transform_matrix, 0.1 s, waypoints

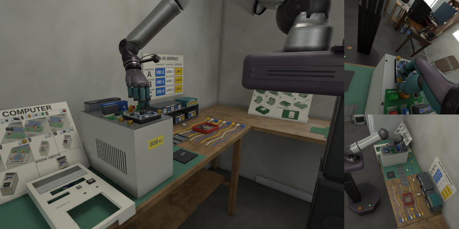R 492 172 272, 1 -1 -100, -90 43 -1, 8, tips 14 34 124, 24 57 125, 6 57 125, -10 41 61, -21 40 56. Base. Camera -26 614 422, 63 -73 -26, -76 -65 0
matrix: -0.431 -0.902 0.012 0.492 -0.902 0.431 -0.006 0.172 0.001 -0.013 -1.000 0.272; gripper: 0.008; thumb: 0.014 0.034 0.124; index: 0.024 0.057 0.125; middle: 0.006 0.057 0.125; ring: -0.010 0.041 0.061; little: -0.021 0.040 0.056
base: 0.000 0.000 0.000

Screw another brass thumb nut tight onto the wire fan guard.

matrix: -0.899 -0.437 0.007 0.491 -0.437 0.899 0.000 0.171 -0.006 -0.003 -1.000 0.273; gripper: 0.000; thumb: 0.017 0.047 0.120; index: 0.023 0.051 0.123; middle: 0.006 0.055 0.123; ring: -0.010 0.041 0.059; little: -0.021 0.040 0.054
